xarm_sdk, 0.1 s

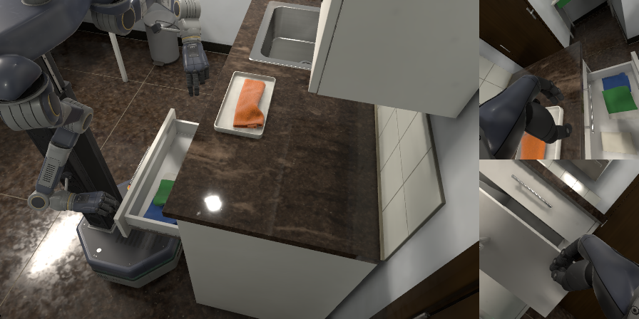R 128 -164 704, 61 15 -78, 76 18 63, 0, tips 15 42 123, 24 51 125, 6 49 124, -10 42 61, -22 40 55. L 335 158 1043, 4 -8 -100, -43 90 -9, 45, tips 15 -17 124, 24 -77 126, 7 -77 126, -10 -41 66, -21 -39 60. Base. Camera 658 -655 1761, -11 61 -79, 97 23 3
right.set_servo_cartesian([128.0, -164.4, 703.8, 140.9, -0.2, 103.4])
right.set_gripper_position(0)
right.move_thumb(15.2, 42.0, 123.5)
right.move_index(23.7, 50.6, 125.3)
right.move_middle(6.2, 49.1, 124.3)
right.move_ring(-10.0, 41.6, 60.6)
right.move_little(-21.5, 40.1, 55.0)
left.set_servo_cartesian([334.7, 158.0, 1043.0, -174.8, 0.0, -154.5])
left.set_gripper_position(398)
left.move_thumb(14.8, -17.0, 124.5)
left.move_index(23.6, -76.9, 125.6)
left.move_middle(6.5, -77.0, 125.6)
left.move_ring(-9.9, -40.6, 65.8)
left.move_little(-21.2, -38.9, 59.6)
base.move(0.0, 0.0, 0.0)

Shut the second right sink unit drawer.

right.set_servo_cartesian([143.5, -164.1, 703.9, 141.0, -0.2, 103.5])
right.move_thumb(15.9, 45.5, 122.5)
right.move_index(23.3, 49.1, 124.7)
right.move_middle(6.4, 50.1, 124.6)
right.move_ring(-10.1, 41.8, 60.6)
right.move_little(-20.8, 39.8, 54.3)
left.set_servo_cartesian([335.3, 158.1, 1043.0, -174.9, 0.0, -154.5])
left.set_gripper_position(400)
left.move_thumb(15.1, -17.6, 124.5)
left.move_index(23.5, -76.2, 125.6)
left.move_middle(6.5, -76.2, 125.5)
left.move_ring(-9.9, -40.8, 65.5)
left.move_little(-21.4, -39.4, 59.2)
base.move(-0.1, 0.0, 0.0)
